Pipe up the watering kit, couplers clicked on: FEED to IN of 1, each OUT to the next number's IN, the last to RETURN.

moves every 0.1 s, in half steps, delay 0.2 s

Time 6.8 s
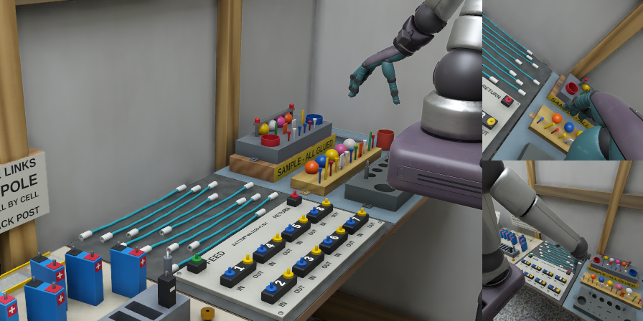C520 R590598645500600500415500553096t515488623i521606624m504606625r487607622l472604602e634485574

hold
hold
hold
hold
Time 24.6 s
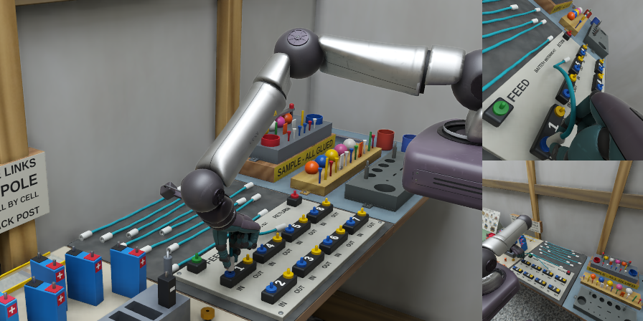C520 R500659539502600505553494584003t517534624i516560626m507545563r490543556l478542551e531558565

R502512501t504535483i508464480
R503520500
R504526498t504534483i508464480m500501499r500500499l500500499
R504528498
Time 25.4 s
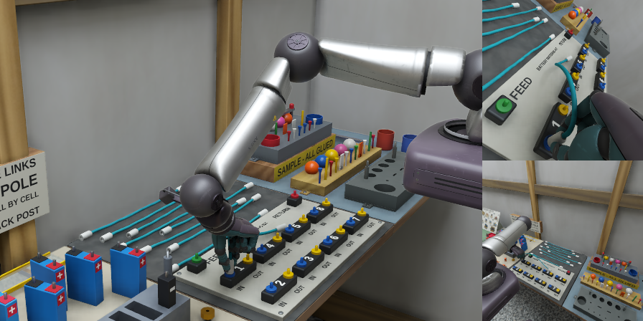C520 R499661539502600506553494584001t516536623i516560626m507545563r490543556l478542551e531559564

hold
hold
hold
hold
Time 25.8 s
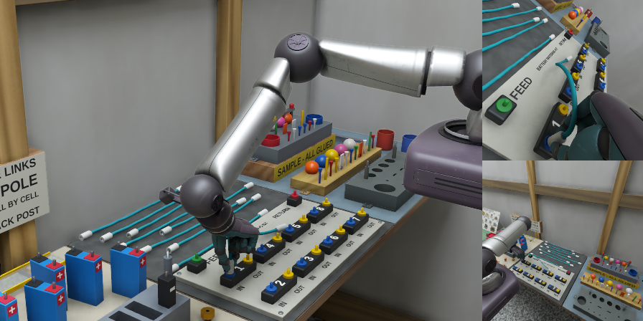C520 R499661539502600506553494584001t516536623i516560626m507545563r490543556l478542551e531560564

hold
hold
R504510501t503531485i507465482
R504502501t502524490i505472488
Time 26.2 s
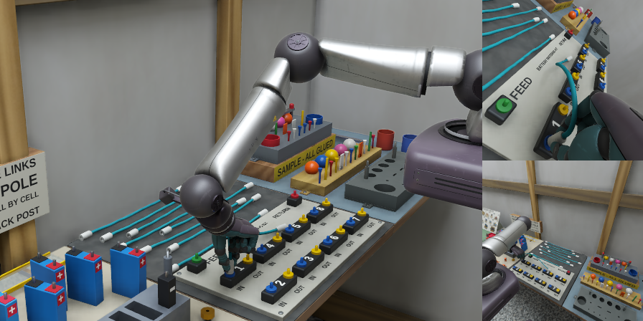C520 R499661539502600506553494584001t516536623i516560626m507545563r490543556l478542551e531560564

R504494501t501518493i504478491
R503488500t501515495i503481493
R502486501500500500500t500512496i502484494
R503488500t500507498i502489497
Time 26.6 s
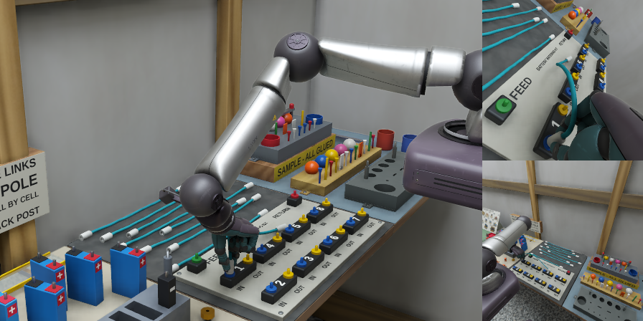C520 R499661539503600506553494584002t516535624i516560626m507545563r490543556l478542551e531559565

hold
Rl501500501
Rm500500501
R503494500i501490497r500500501
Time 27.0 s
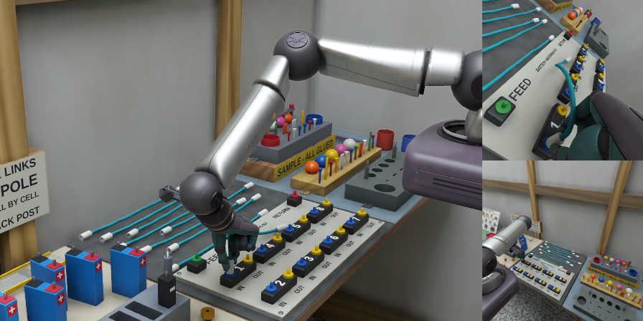C520 R499660539503600506553494584004t516534624i516560626m507545563r490543556l478542551e531558565

R507488498501494496500t500505499i501493498m499500502r500499502l500500501
R511476496500486490500t500498500i500500499m499498506r500498506l501499503
R524456498500476483500t499495500i499505499m500498509r500498508l501498504
R534444508500468477500t499494500i499506499m500499504l500499503
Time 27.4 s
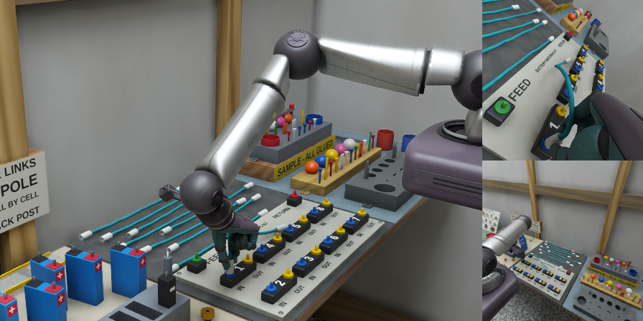C520 R499659539504600506552493585004t516533624i516560626m506545564r490542557l478541552e531558565

R542450534500464473500m500500502r500499504e514464531
R543464560500462473500t500498500i500502500m500500502r500500502l500500502
R540484580502460471500
R534494588502460471500m500500502
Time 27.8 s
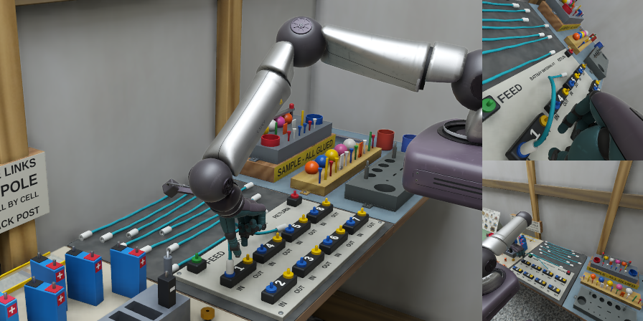C520 R506650543518598508531487594012t515528624i515566625m506543571r490540565l478540556e533551569

R533504590502460471500m500500502l500500502
R530506590502462471500
R532508591500462473500
R530508590500462473500l501500501
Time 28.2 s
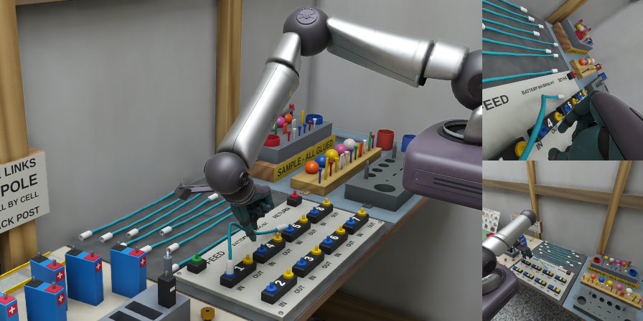C520 R511650556530594514508483598012t515528624i515566625m507543574r490540566l478540558e536548574

R532508591500460473500
R531510588502460471500l501499501
R531510588502460471500
R531512588500462473500e525490536
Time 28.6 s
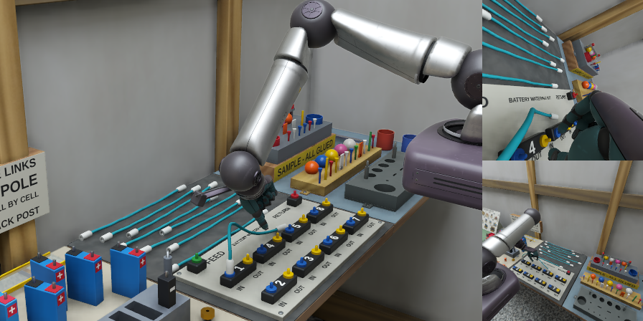C520 R517651572541588522482484597012t515528624i515566625m507543574r490540566l479540559e540545581

R533512590500462473500
R534516588500462473500
R532526584500460473500
R529538574500462473500
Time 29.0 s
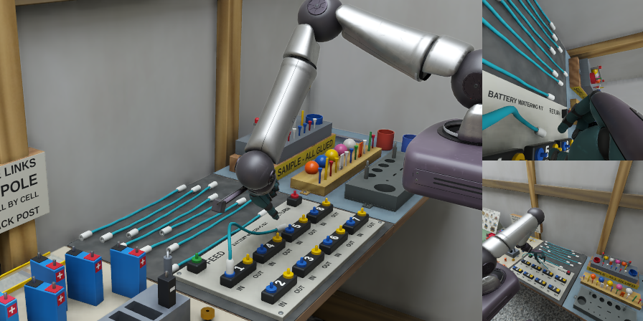C520 R522653588550580533458489590012t515528624i515566625m507543574r490540566l479539560e544543587

R520548553501464476500
R513550530501470478500
R506536512501480486500
hold
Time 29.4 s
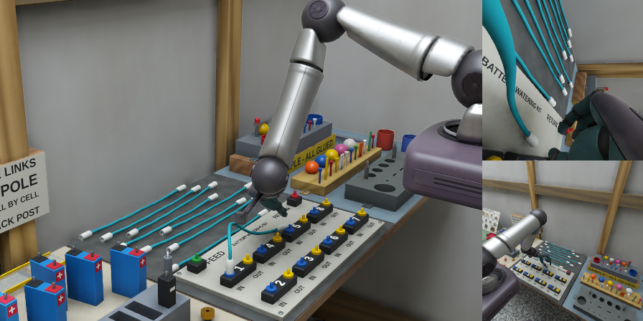C520 R526660600553572545438497578012t515528624i515566625m507543574r490540566l479539560e546544590

hold
hold
R501516498485500496500
R500530500473500492500
R499538502476500492500
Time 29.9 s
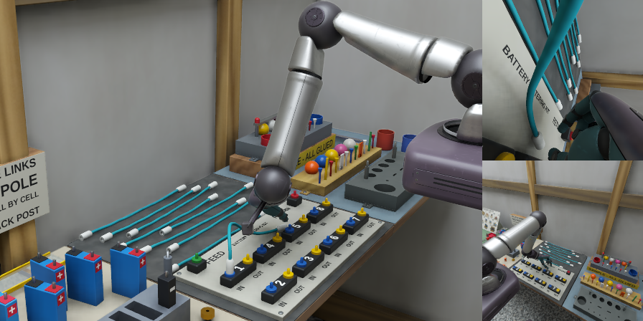C520 R527663601554569549433500574012t515528624i515566625m507543574r490540566l479539560e545547590

R500534503e508522516
R500524500502500504500e496530502
R500516500510500510500
R502506501510500510500
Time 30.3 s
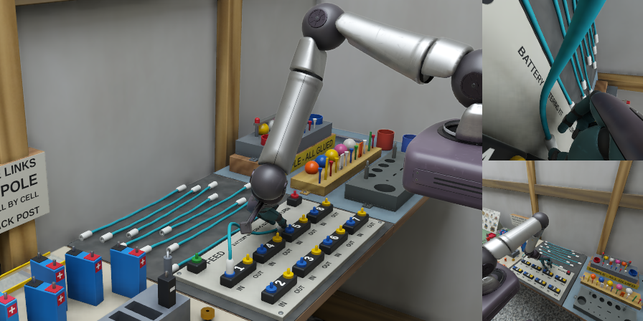C520 R527669601557572540433512573012t515528624i515566625m507543574r490540566l479539560e547550593

R502504501505500506500
R504502501
hold
hold
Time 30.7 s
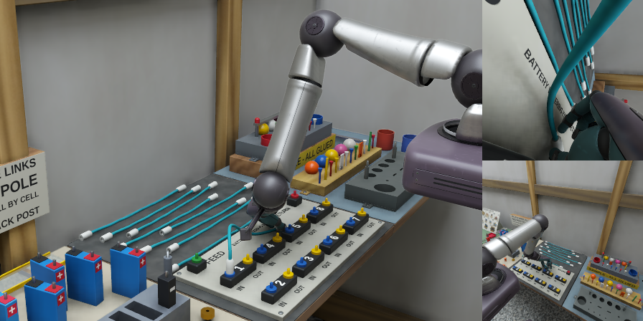C520 R526670602553572544433505574011t514528624i515565625m507543574r490540566l479539560e546552592

hold
Rt501504500i500497500
hold
Rt500504500i500496500
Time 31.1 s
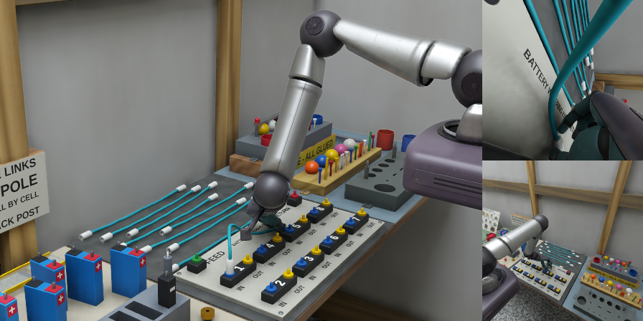C520 R526671602553573544433505574010t514529624i515565625m507543574r490540566l479539560e546552592

Rt500504500i500495500
Rt500504500i501495500
Rt500504500i501494500
Rt500501500i500497499
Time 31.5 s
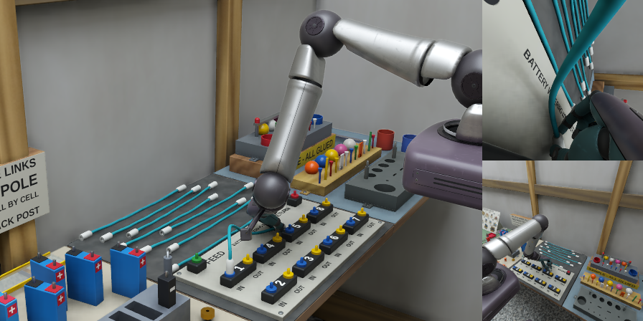C520 R526671602553573544433504574005t515533624i515564626m507543574r490540566l479539560e546552592

Rt501505498i502492497m500500499r500500499l500500499
Rt501511496i502487495m500500497r500500497l500500497
Rt502514495i503485495l501500497
R503500500m500500497r500500497
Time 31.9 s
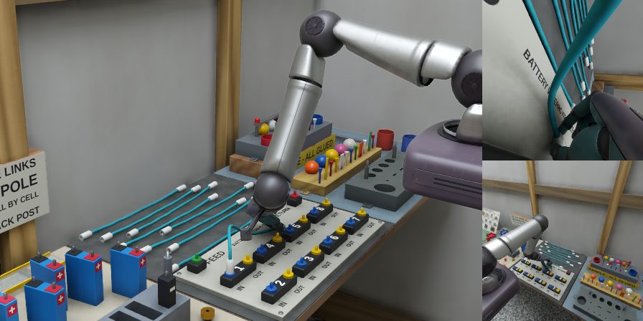C520 R526671602553573544433504574003t515534624i515561625m507543574r490540566l479539559e546552592

R504490498496496505500m500500497r500500497l501501497
R504474498492492511500m500500497
R501444496486484522500m500500497r500500497l500500498
R499416492483478530500t501508497i501490497m500500497r500501497l500500498
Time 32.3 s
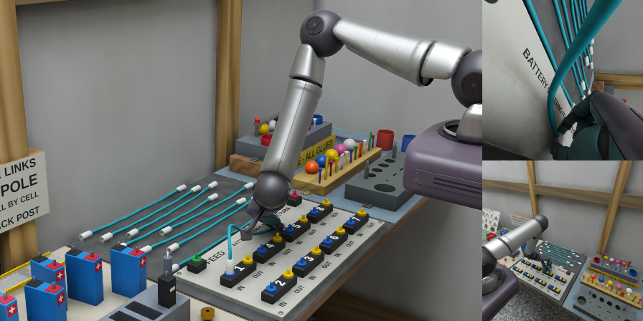C520 R526670602552573544432504573002t515535624i516561625m507543570r490540562l479539556e546551592

R492396481480472533500t501505499i500494499m500500497l500500498e570384527
R483388472480468530500r500501498l500501499e577382520
R475388464480466527500t501506498i500493498m500501498r500501499l500501499e580386513
R467390458478466526500t501508497i501492497e582394504
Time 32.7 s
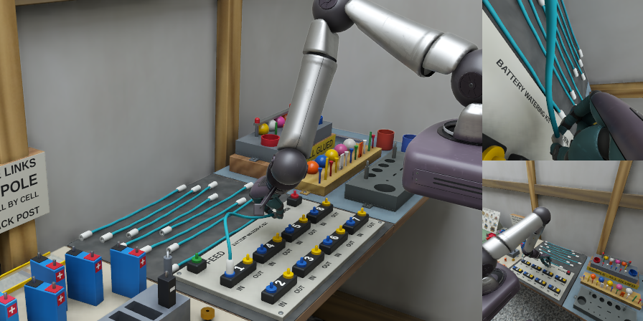C520 R525659600535584542424500565003t515535624i516561625m507543566r490541559l479540553e554536597

R462398451478464523500t501510497i501491497m500501498r499501499l500501499e580404497
R455404446477462520500t501512497i502490497e576416492
R448414439477462518500t501513496i502489496r500501498l500501499e566430489
R442422431476460515500t501514495i502487495
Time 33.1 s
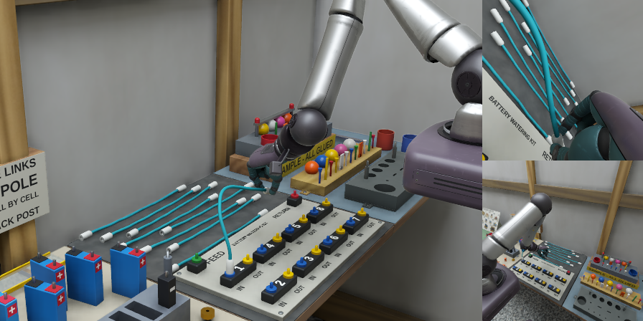C520 R518640593513592536413494548003t516534624i516560625m507545564r490542558l478541552e568518598

R435434426474460511500r500501499
R430446423474460508500i502487496
R426458422472460507500
R424468418472460504500e492498494
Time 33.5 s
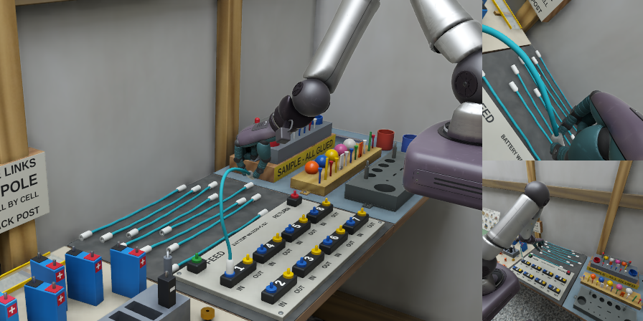C520 R508627581498597524404491527002t515535624i516560625m507545563r490543556l478542551e577507595

R421478416472460501500e474508491
R419490414470462497500
R420510417469462494500
R423530422468464493500
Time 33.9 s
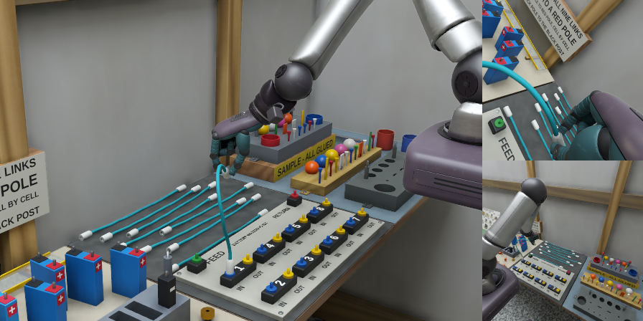C520 R494621566492599507400492505002t515535624i516561625m507545563r490543556l478542551e577505593

R437562440466464492500
R456588462466466489500
R480608490467468488500
R498616509465470486500
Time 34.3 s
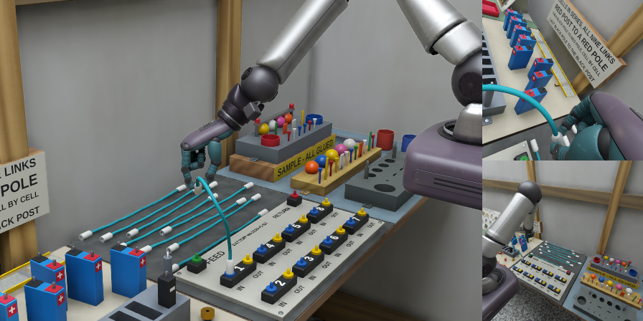C520 R481625552497599487401495484002t515535624i516561625m507545563r490543556l478542551e564509586

R509610522464472485500
R514598525464474485500t501510497i502488496e454618521
R513576522466478485500t501509497i502490497
R512556517471482486500t501511497i502488497
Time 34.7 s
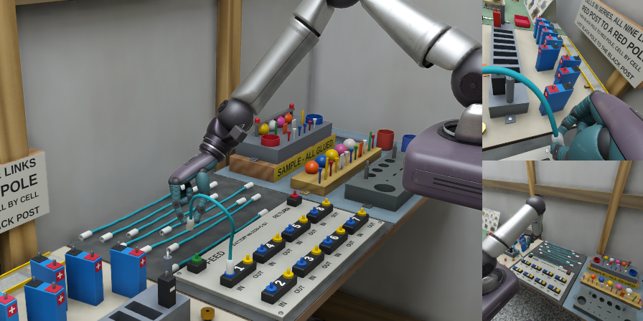C520 R478644551510594467406498467002t515535624i516561625m507545563r490543556l478542551e552528590

R508530509482488491500t501512496i502487496
R506512505491494496500t501508497i501491497
Rt500505498i500494498
Ri500495498m500500501r500500501l501499501
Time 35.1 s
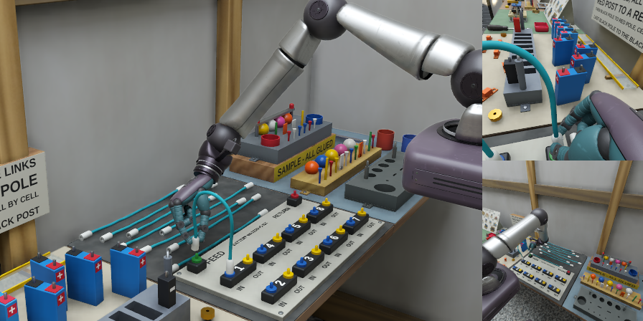C520 R480655554522586453410499456003t515535624i516561626m507545563r490543556l478542551e547544592

Rt501506499
Rm500500502r500499501
hold
R503502500
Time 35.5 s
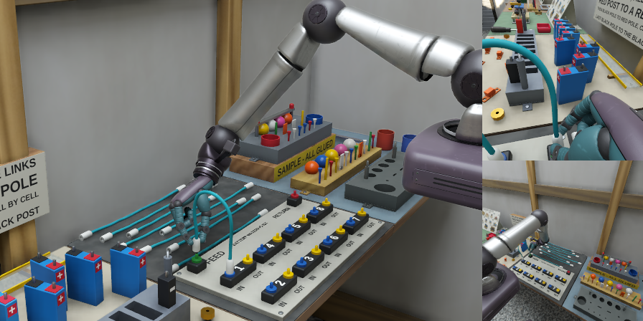C520 R481655554523585452410499455004t515534624i515561625m507545564r490543557l479541552e547544592

R504508498
R505514496
R504516498502500501500
R504512498514500508500
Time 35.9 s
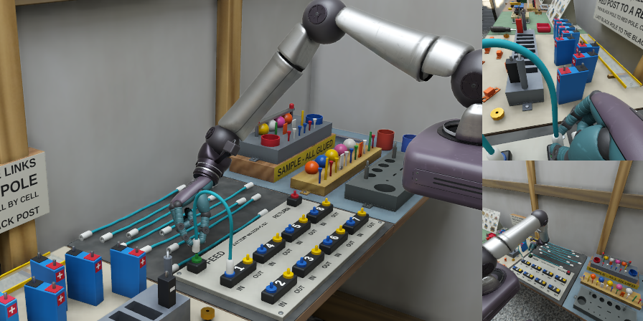C520 R481656554523585452410499455003t515534624i515561625m507545565r490542557l479541552e547545592

R503504500527502518500
R506498499536502522500
R506500499539502524500t499508497i501493498
R506500499541502526500t499509497i502491498m500500499r500501500
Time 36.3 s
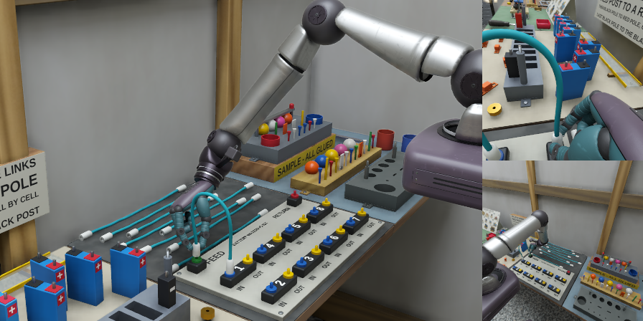C520 R481658553517590460410498456003t517534624i515561625m507545565r490542557l479541552e548542593

R504500498541502526500t498507498i501493498r500501499
R506502499541502526500t498508498i501491498l500501499
R506502499538500523500t499509497i501489497m500500499
R506500499527500518500t500511496i502488496
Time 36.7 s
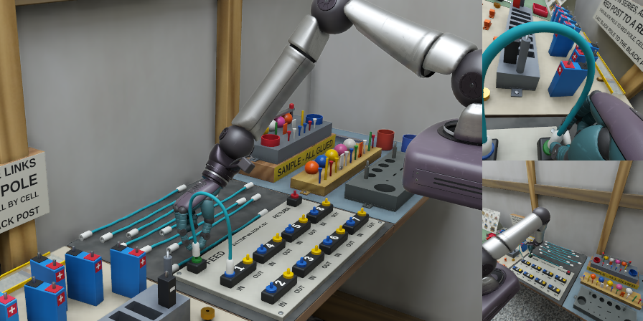C520 R480659554505598480410495456003t517535624i516561625m507545564r490543557l479541552e552540596

Rt500512496i502487496
Rt500513496i502486495
hold
hold
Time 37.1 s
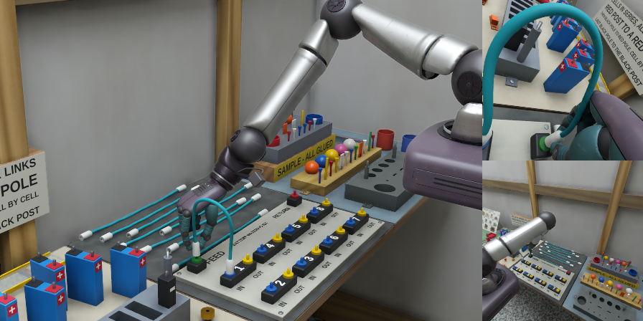C520 R481659554494600497411493455002t516536624i515560625m507545563r490543556l478542551e558544604

R504502501t501522491i504478491
R506506499t503533483i506468483
R507512498t504534483i507466482
R507520498
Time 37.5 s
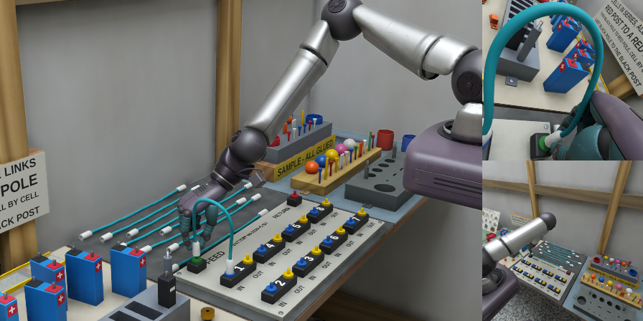C520 R481659554494600497411493455001t516536624i516560625m507545563r490543556l478542551e558545604

R506526499
R506530499
R505526496i507468482
Rt507523488
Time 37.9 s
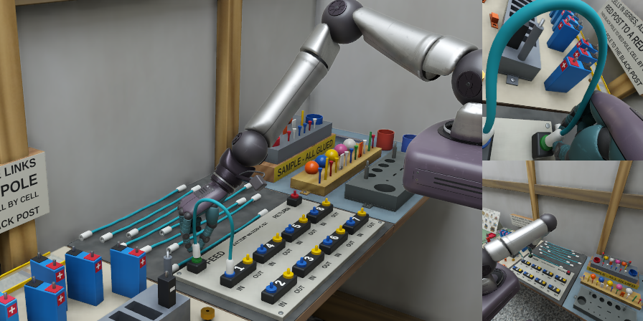C520 R481660555493600497411493456000t513542622i516557624m507545563r490543556l478542551e558547605

Rt503493505i499507502m499499511r500497510l501497509
Rt504494505
Rt504494505
Rt505504499i502490497m500500501r500500501l500500501
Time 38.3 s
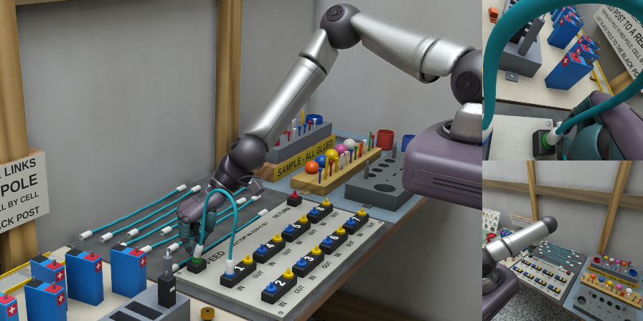C520 R480663555493600497411493456000t512549620i517554623m507544566r490542559l479541553e558549605

Rt506513494i504480493m500500498r500500498l500500498
Rt505507496i502485495
R508500493t504492501i500496498m500500501r500501500l500501500
R508498493t502480505i498504501r500500502l500500501
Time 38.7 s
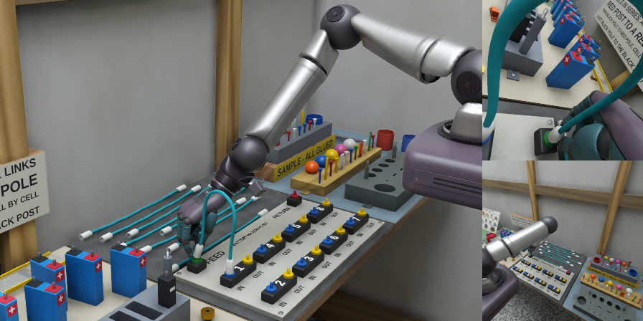C520 R480663555493600498411493456000t512550621i518557625m506543573r490540565l479539559e558550605

R508496493t502479505i498506501m500500502r500500502l500500502
R509496492t504481505i498506501
R507498490t506486503i499503500
R506496492t504492501
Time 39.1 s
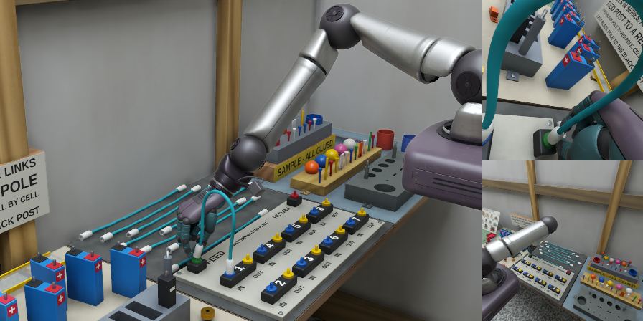C520 R480663555493600498411493456000t511540622i516559625m506543574r490540566l479539559e558549605

R505496494t500501500
R505496494t498504499
Rt498505499
hold
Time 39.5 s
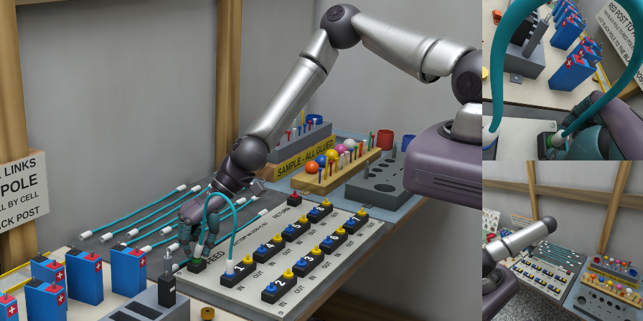C520 R481663553494600497411493455010t517527625i515561625m506544574r490540566l479539560e558549605

hold
Rt500505500i500496500
Rt500499500
Rt500499500i500496500
Rt500505499
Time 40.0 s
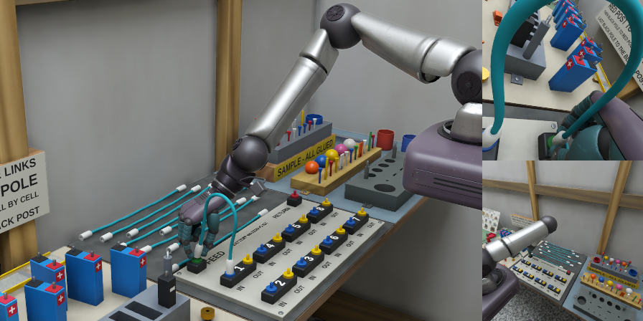C520 R481663553494600497411493455005t515532625i516560625m506544574r490540566l479539560e558549605

Rt501513497i502490497m500500498r500501498l500500498
Rt502520494i503484493m500500497r500500497l501500497
R502500501498500493500t502521493i503481492m500500497r500500497
R500502503487500480500t502521493i503481492m500500497r500500497l501501497
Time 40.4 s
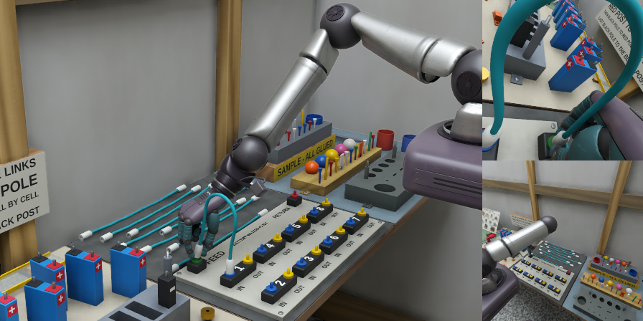C520 R481663553494600497411493455003t515533624i516558626m506544573r490541565l479539559e558549605

R496500505480500470500m500500497r500500497
R494500505475500464500m500500497r500500497l500500498
R494498505478500469500m500500497r500500497l500500498
R496498505487500478500e457484428
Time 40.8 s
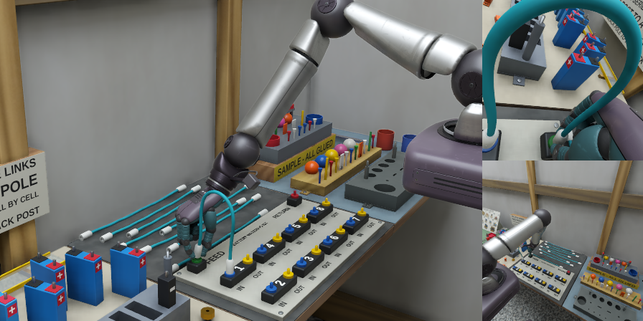C520 R481663553505599489410500455002t515534624i516558625m506544570r490540561l479540555e551542596

Rm500500497r500501497l500501498
R502498501
Rm500500497l500501498
Rm500500497r499501499
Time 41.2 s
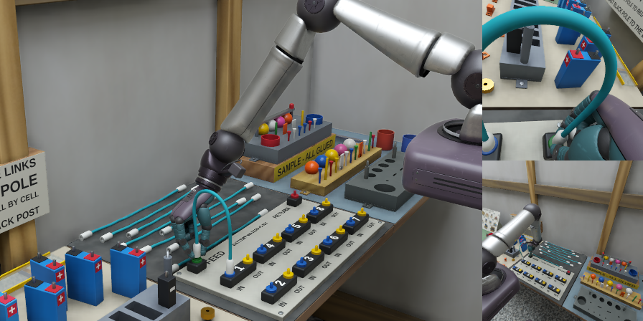C520 R481663553517597482411508455002t515534625i516558625m506544566r491541558l479540553e543537582

Rt503529488i505473487m500501498l500501499
R503500502t505536482i507466481r499501499
R503504502r500501499
R503512502t505537481i507465480
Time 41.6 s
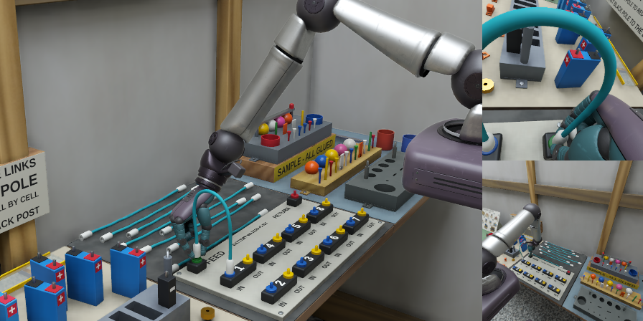C520 R481663553518597482411508455002t515534624i516558625m506545563r490542557l478542551e542537582

R503520502t505536482
R504526501
R504528501
R506526502
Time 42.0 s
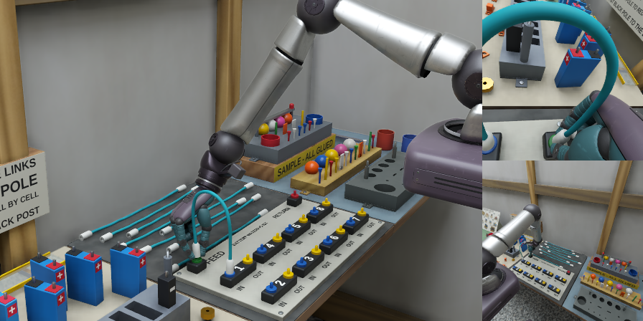C520 R481664553517597482411507455001t515535624i516557625m506545563r490542556l478542551e542538582

hold
hold
R506512502t503532486i505474486
R507502500502500501500t501513496i502489496
R510492497509500512500t500499500i500501500
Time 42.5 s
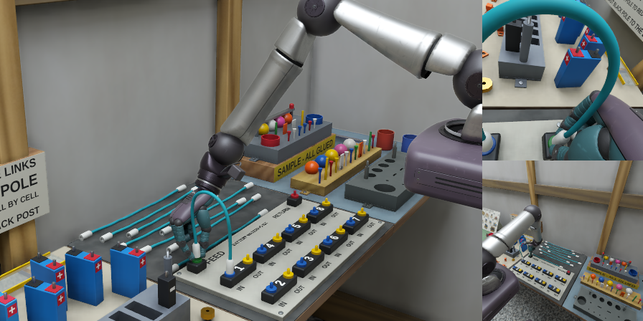C520 R480664553517597481411507455002t516533625i517555624m506545563r490542556l478542551e542539583

R515484494516502525500t500497500i499503500
R520476490524500535500t500496500i499504500
R522472491525500536500t500496499i499506500m500500503r500498503l500500502
R514474495520500527500t500498499i499506500m500499507r500498506l501498505
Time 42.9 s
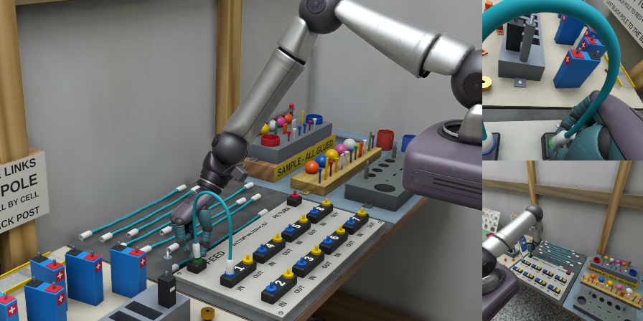C520 R480663553511598485410504456006t515530625i516558625m506545563r490542556l478542551e545538587

Ri499506500m500499504r500498506l500499503
Rt500501500i500502500m500498505r500500503l500498505
Ri500499501m500499504r500500502l500499504
Rm500499504r500500502l501499503
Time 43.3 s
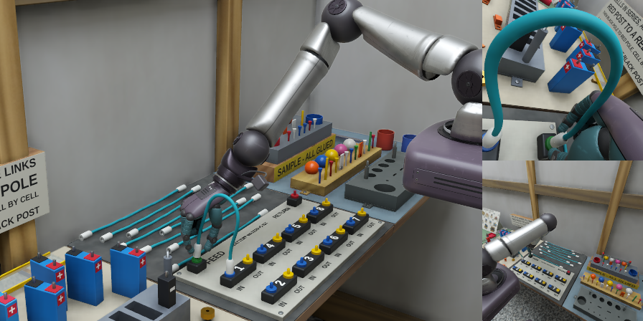C520 R482659553494600497411494456012t516528624i515566625m507544568r490540561l479540555e558546605

R502498501i500498500r500500502
Rm499501502r500500502l501500501
R500498503t500502500i500496499r500500502l500500501
R499500504t500508498i501490497m500501500r500501500l500500499
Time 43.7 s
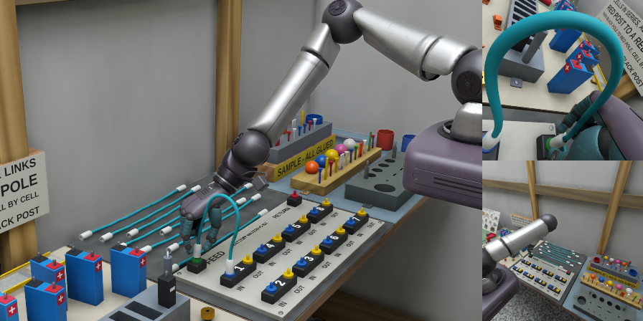C520 R482659552494600497411494456010t516528624i515565626m507542572r490540564l479539559e559546605

R500498507t500502499i500497499m500500501r500500501l500500501
Rt500508498i501493498m500500498r500500499l500500499
R502498504t501514496i502487496m500500497r500500497l501500497
Rt501516495i502484495l501500497
